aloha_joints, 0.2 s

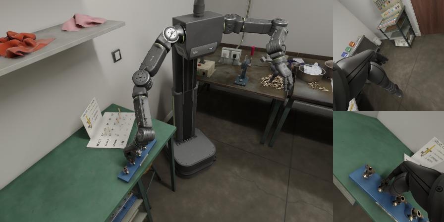R joints 39 54 -61 44 44 -75 135, 411 -634 69, 13 -9 -99, -67 -74 -2, 5, tips 12 26 105, 13 51 106, 5 37 56, -8 35 50, -18 34 45. L joints 80 61 -87 118 50 -69 65, 524 220 316, 0 0 -100, -100 0 0, 81, tips 13 10 103, 18 -89 104, 3 -90 105, -11 -90 102, -24 -88 86. Torso joints 930. Base. Camera 1047 -675 880, -71 30 -64, 44 90 -6
[1.395, 1.059, -1.517, 2.062, 0.873, -1.202, 1.128, 1.00, 0.013, 0.010, 0.103, 0.018, -0.089, 0.104, 0.003, -0.090, 0.105, -0.011, -0.090, 0.102, -0.024, -0.088, 0.086, 0.684, 0.946, -1.073, 0.770, 0.764, -1.300, 2.357, 0.07, 0.012, 0.026, 0.105, 0.013, 0.051, 0.106, 0.005, 0.037, 0.056, -0.008, 0.035, 0.050, -0.018, 0.034, 0.045, 0.930, 0.000, 0.000, 0.000]

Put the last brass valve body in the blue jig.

[1.395, 1.059, -1.517, 2.062, 0.873, -1.202, 1.128, 1.00, 0.013, 0.010, 0.103, 0.018, -0.089, 0.104, 0.003, -0.090, 0.105, -0.011, -0.090, 0.102, -0.024, -0.088, 0.086, 0.686, 0.939, -1.073, 0.757, 0.763, -1.294, 2.353, 0.09, 0.012, 0.024, 0.105, 0.013, 0.052, 0.106, 0.005, 0.037, 0.057, -0.008, 0.035, 0.050, -0.018, 0.034, 0.045, 0.930, 0.000, 0.000, 0.000]
